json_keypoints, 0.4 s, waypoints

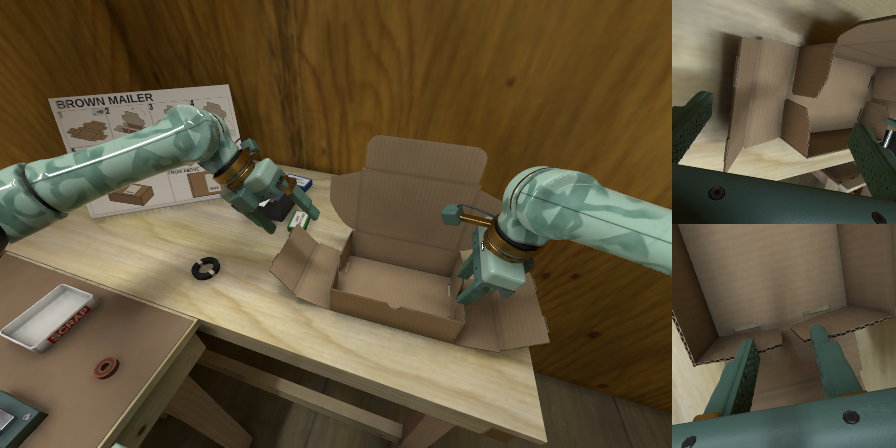R 482 -120 80, 8 14 -99, 100 -2 8, 43. L 500 216 135, 16 -55 -82, -4 -83 55, 110. Base. Head 16 42. Camera 152 23 480, 71 20 -67, 28 -96 0
{"right": {"points": [472.0, -136.7, 198.0, 450.5, -119.3, 77.1, 512.9, -120.6, 82.1]}, "left": {"points": [480.7, 281.7, 233.6, 497.6, 161.7, 171.1, 502.5, 269.7, 99.5]}, "base": [0.0, 0.0, 0.000], "head": [0.280, 0.741]}

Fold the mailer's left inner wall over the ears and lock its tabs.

{"right": {"points": [472.7, -135.0, 184.2, 451.6, -117.7, 63.2, 514.3, -119.4, 68.4]}, "left": {"points": [483.1, 294.7, 163.8, 501.8, 163.0, 133.7, 503.8, 249.2, 36.9]}, "base": [0.0, 0.1, 0.000]}
